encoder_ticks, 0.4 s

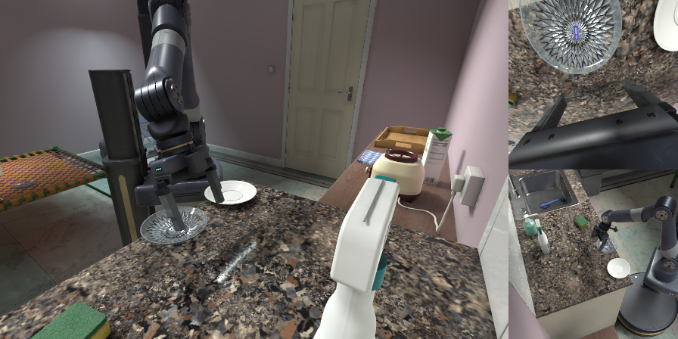R joints 92 28 91 21 50 -63, 103 -475 84, 26 -23 -94, 65 76 0, 110. Torso joints 500. Camera 127 -930 351, 17 91 -38, 98 -19 0
3096,2364,3082,2284,2617,1330,110,500

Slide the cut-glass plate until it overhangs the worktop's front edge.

3085,2320,3006,2254,2728,1391,110,500
